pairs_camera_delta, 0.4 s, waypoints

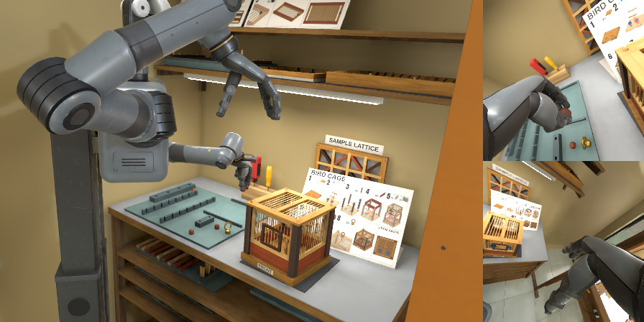R 13 -111 881, -6 96 29, 98 -1 22, 96, tips 17 -13 122, 29 106 123, 6 107 125, -18 107 121. L 10 101 1544, -5 95 30, -37 26 -89, 11, tips 17 -32 123, 25 -59 125, 6 -61 124, -14 -42 56. Camera 1588, 6 -96 -29

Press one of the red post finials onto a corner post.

R: position x=+0 y=+0 z=+0 rotation rx=+0.0 ry=-0.1 rz=+0.0 thumb thumb_x=+0 thumb_y=+0 thumb_z=+0 index index_x=+0 index_y=+0 index_z=+0 middle middle_x=+0 middle_y=+0 middle_z=+0 ring ring_x=+0 ring_y=+0 ring_z=+0 | L: position x=+129 y=-27 z=-64 rotation rx=-0.8 ry=+11.5 rz=+3.0 grip=-11 thumb thumb_x=+2 thumb_y=-15 thumb_z=-5 index index_x=-1 index_y=+8 index_z=-3 middle middle_x=+0 middle_y=+6 middle_z=-2 ring ring_x=+0 ring_y=+0 ring_z=+0
